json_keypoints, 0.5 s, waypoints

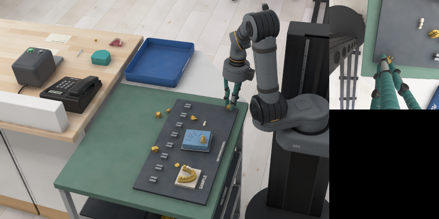R -41 -306 36, 11 -8 -99, 79 -59 14, 21. Base. Camera 1315 -8 1255, -69 -30 -66, -33 94 -9
{"arm": {"points": [-54.6, -295.5, 154.8, -57.5, -293.6, 33.1, -25.1, -317.7, 38.8]}, "base": [0.0, 0.0, 0.000]}

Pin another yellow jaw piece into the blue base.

{"arm": {"points": [-54.4, -295.5, 169.8, -55.2, -295.2, 48.5, -27.1, -316.1, 53.4]}, "base": [-0.1, 0.0, 0.000]}
